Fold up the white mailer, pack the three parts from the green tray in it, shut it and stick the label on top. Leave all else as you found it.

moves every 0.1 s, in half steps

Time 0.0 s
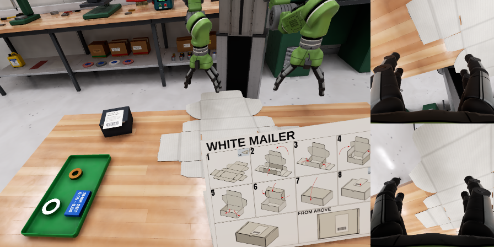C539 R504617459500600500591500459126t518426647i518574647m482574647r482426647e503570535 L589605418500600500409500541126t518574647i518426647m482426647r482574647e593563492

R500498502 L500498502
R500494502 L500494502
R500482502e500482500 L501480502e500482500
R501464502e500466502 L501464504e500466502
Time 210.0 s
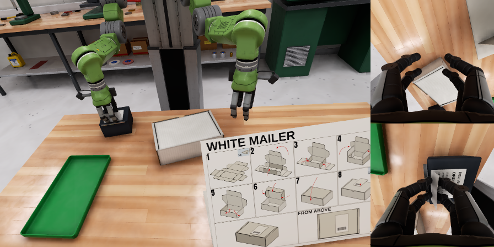C539 R407624422499600504486496599000t518494647i518509648m482508647r482493648e410562497 L533605392500600500459500409047t519532647i518469647m482469646r482531647e512552466

Rt500515491i500478487m500476487r500525486
Rt500524485i500466477m500464477r500537475
R499496504t500526482i500465474m500462473r500539471
R499478514498500500500i500466476m500464474
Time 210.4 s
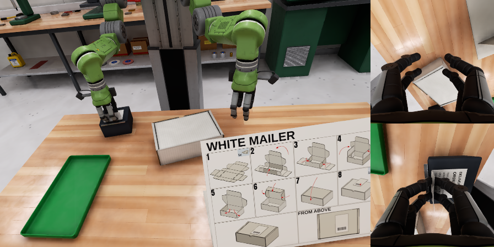C539 R407623422499600503486497599000t518495646i518506645m482505646r482495646e410562497 L533605392500600500459500409047t519532647i518469647m482469646r482531647e512552466

R497458522496500499500t500525484i500467477r500538472
R497448530496500499500
R495440530496500499500t500524485
R494436532498500500500
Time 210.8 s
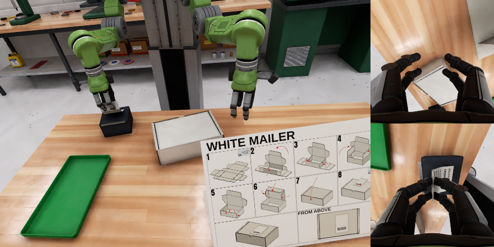C539 R406612428500600500486500599000t518496645i518506645m482505646r482495646e410559504 L533605393500600500459500409047t519532647i518469647m482469646r482531647e512552466

R494432533
R495430536
R496432534
R496456524
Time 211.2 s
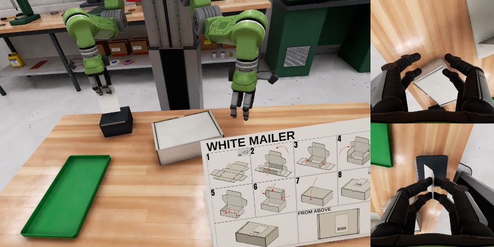C539 R405598435500600499486501599000t518496645i518506645m482505646r482495646e410554510 L533605392500600500459500409047t519532647i518469647m482469646r482531647e512552466

hold
hold
hold
R520500484500522500500
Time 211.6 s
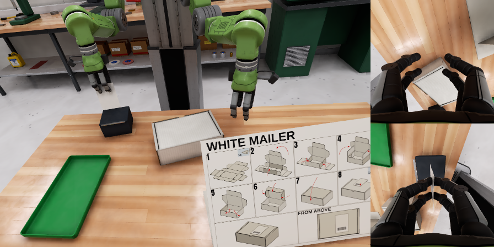C539 R405597435500600500487500599000t518496645i518506645m482505646r482495646e410552510 L533605392500600500459500409047t519532647i518469647m482469646r482531647e512552466

R539500467500546500500
R548500458500556500500
R548500458500556500500
R547500460498554500500
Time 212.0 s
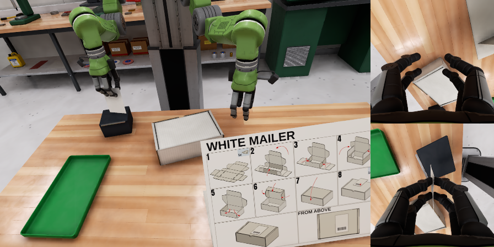C539 R416598426499600500527500596000t518496645i518506645m482505646r482495646e411555501 L533605392500600500459500409047t519532647i518469647m482469646r482531647e512552466

R547500460498554500500
R547500462498556500500
R547500460498556500500
R547500460500554500500
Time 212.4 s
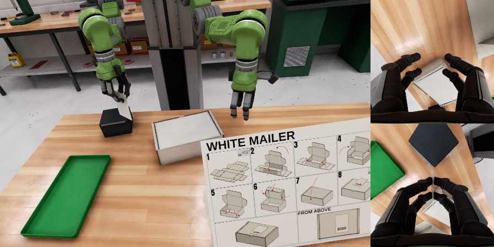C539 R426598417499600500563501577000t518496645i518506645m482505646r482495646e413557491 L533605392500600500459500409047t519532647i518469647m482469646r482531647e512552466

R547500460500554498500
R547500462499556498500
R546498464498556500500
R548498467498554500500
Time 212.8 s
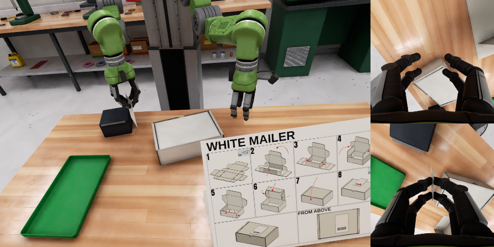C539 R436598408499600501589500546000t518496645i518506645m482505646r482495646e418558480 L533605392500600500459500409047t519532647i518469647m482469646r482531647e512552466

R547500469498554500500
R547500470498556500500
R549498471498556500500
R550498473499554498500
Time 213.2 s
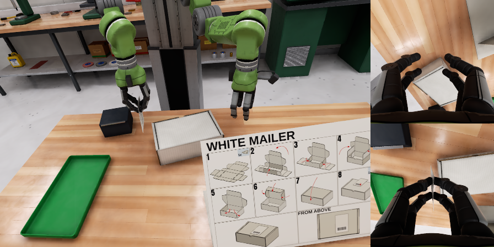C539 R447598401499600500600501507000t518496645i518506645m482505646r482495646e423558472 L533605392500600500459500409047t519532647i518469647m482469646r482531647e512552466

R549500475499554498500
R549500477498556500500
R550498480500556500500
R550498482498554500500
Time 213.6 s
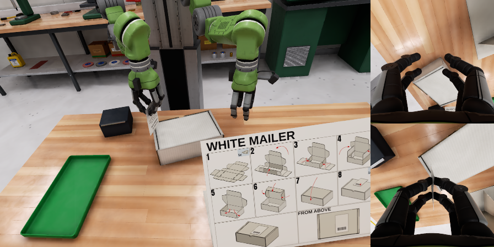C539 R457599396499600501596501471000t518496645i518506645m482505646r482495646e429557465 L533605392500600500459500409047t519532647i518469647m482469646r482531647e512552466

R550500482499554498500
R551500484499556498500
R551498484498556500500
R551498484498556500500
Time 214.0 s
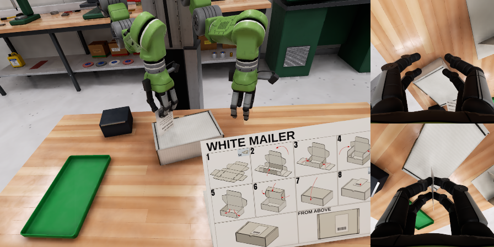C539 R470599391499600500573501432000t518496645i518506645m482505646r482495646e435554459 L533605392500600500459500409047t519532647i518469647m482469646r482531647e512552466

R552498482498556500500
R551500484498554500500
R549498484499554498500
R551498484499556498500
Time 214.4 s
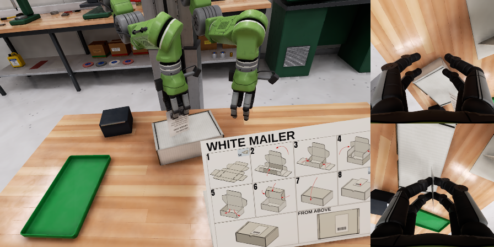C539 R481599387500600501540501409000t518496645i518506645m482505646r482495646e442548454 L533605392500600500459500409047t519532647i518469647m482469646r482531647e512552466

R547498485498552500500
R529498493498532500500
R509498498499512498500
Rt500523485i500468478m500464473r500538471
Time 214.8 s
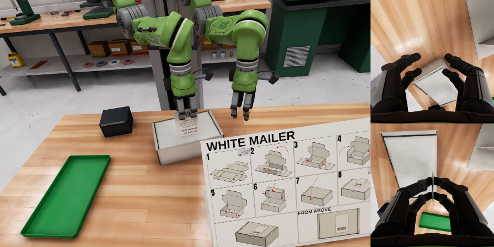C539 R487599385500600500522500402000t518496645i518506645m482505646r482495646e446542451 L533605392500600500459500409047t519532647i518469647m482469646r482531647e512552466

hold
R497498503500500500500
hold
R498508510
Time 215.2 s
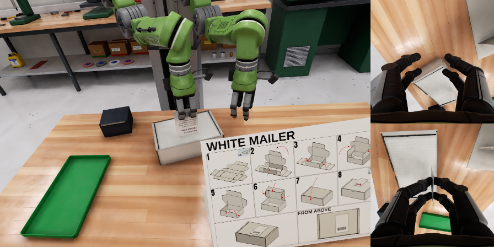C539 R487600385500600500521500402000t518496645i518506645m482505646r482495646e446542451 L533605392500600500459500409047t519532647i518469647m482469646r482531647e512552466

R495526519
R490538531
R488536538
R489534543
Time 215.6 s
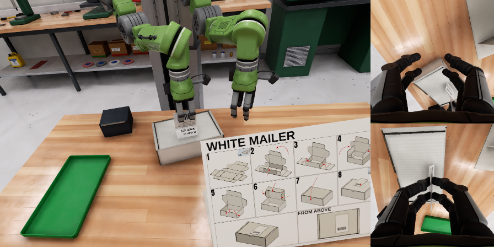C539 R485607391500600500521500402000t518495645i518505645m482504645r482494647e444549456 L533605392500600500459500409047t519532647i518469647m482469646r482531647e512552466

R489538545t500525484i500467477m500466476r500538472
R490536541
R491538537
R492538533502500500500
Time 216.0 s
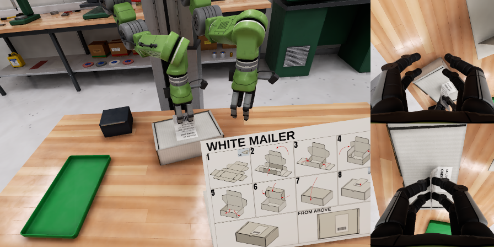C539 R483615399500600500521500402000t518495645i518505645m482503645r482494647e441557463 L533605392500600500459500409047t519532647i518469647m482469646r482531647e512552466

R493536529506500501500
R494538523508500502500
R496530516508500502500
R497526512506500501500
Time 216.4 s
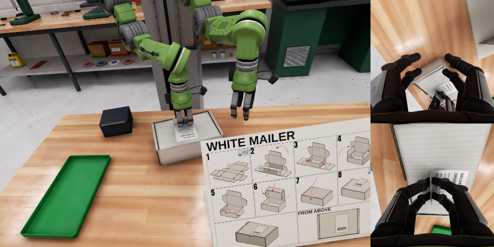C539 R482623403498600506521506403000t518495645i518505645m482504645r482494647e440558465 L533605392500600500459500409047t519532647i518469647m482469646r482531647e512552466

R498522510506500500500
R498516508506500500500
hold
hold
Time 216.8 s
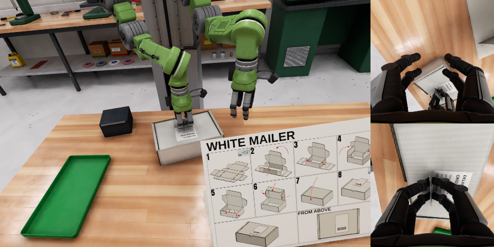C539 R482624404499600508522509403000t518495645i518505644m482504645r482494647e441557463 L533605393500600500459500409047t519532647i518469647m482469646r482531647e512552466

hold
Rt500520489i500474484m500474484r500530482
Rt500507497i500490496m500490496r500511495
R497508505t500499500i500501500m500501500r500499500
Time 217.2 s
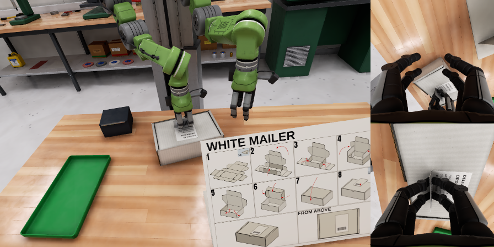C539 R482624404499600509522509403000t518494646i518505645m482504645r482493647e441557463 L533605392500600500459500409047t519532647i518469647m482469646r482531647e512552466

Rt500499500
Rt500498500i500502500m500502500r500499500
Rt500498500i500502500m500502500r500498500
Rt500493500i500506500m500507500r500493500
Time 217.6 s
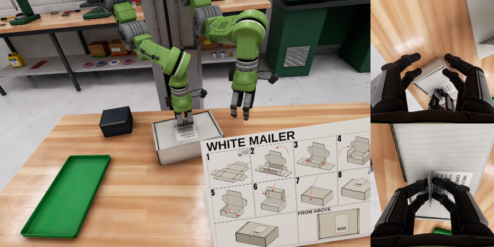C539 R482625404499600509522509403000t518493645i518507645m482506645r482492646e441557463 L533605392500600500459500409047t519532647i518469647m482469646r482531647e512552466

Rt500490501i500510501m500511501r500490500
Rt500489501i500512502m500513502r500489500
Rt500490501i500513503m500514503r500490500
Rt500490501i500517504m500517504r500489500
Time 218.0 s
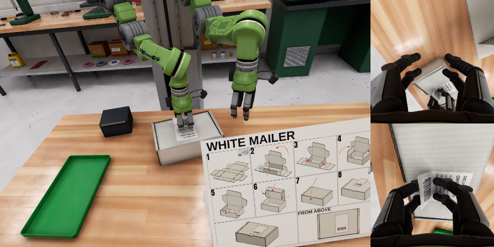C539 R483625404498600509522509403011t518482646i518509642m482509642r482485645e441557463 L533605392500600500459500409047t519532647i518469647m482469646r482531647e512552466

Rt500489501i500522505m500522505r500486501
Rt501490500i500525505m500524505r500486501
Rt501492500i500525506m500524506
Ri500527505m500526505r500485501
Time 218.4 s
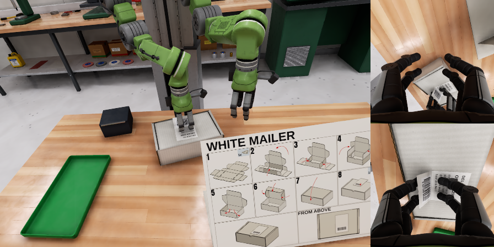C539 R483624404499600508522508403033t519472647i518521644m482520644r482477646e441557463 L533605392500600500459500409047t519532647i518469647m482469646r482531647e512552466

R495506513t500499500i500529504m500529504r500481500
R494508515t499499500i500528502m500528502r500494500
R494510515t499495500i500530500m500530500r500496500
R492512515r500501500
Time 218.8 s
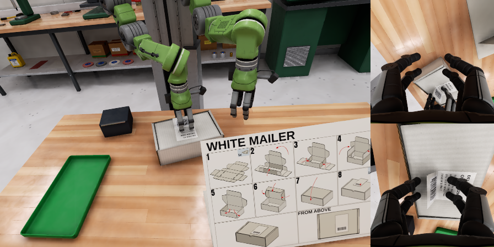C539 R482623407499600507521507403057t518469647i518542646m482541646r482465647e440559466 L533605393500600500459500409047t519532647i518469647m482469646r482531647e512552466

R492512516t500492500i500524498m500524498r500496500
R492512516m500517499
R492512516i500513499m500512499
R492510516i500506500m500505500
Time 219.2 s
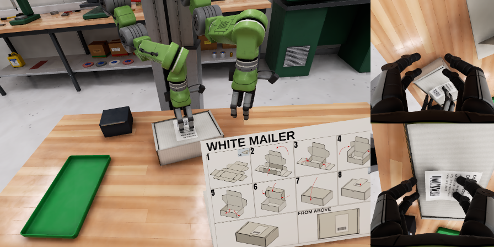C539 R481624410499600507522507403079t518462647i518558645m482555645r482462646e438562469 L533605393500600500459500409047t519532647i518469647m482469646r482531647e512552466

R492510516i500499501m500500501
R495508513i500493502m500495502
R495508511i500488502m500490502
Ri500484502m500485503
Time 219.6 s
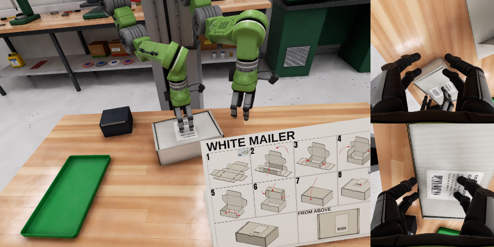C539 R481624411499600506522506403080t518462647i518558646m482556645r482462646e438563470 L533605392500600500459500409047t519532647i518469647m482469646r482531647e512552466

Ri500482501m500483502
Ri500482501m500481502
Ri500487500m500480501
Ri500495500m500479500
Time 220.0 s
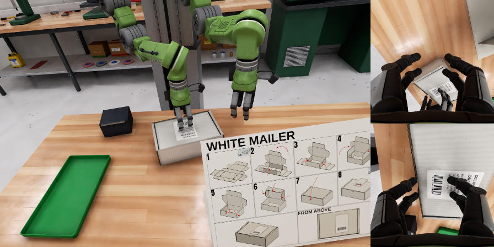C539 R481623411499600506522506403059t518462647i518537647m482545647r482462646e438563470 L533605392500600500459500409047t519532647i518469647m482469646r482531647e512552466

R494504509t500493500i500507500m500489500r500493500
R494484509t500491500i500511500m500496501r500490500
R497472497502502500500i500511500m500503501
R505480472496502499500t500496500m500509500r500495500
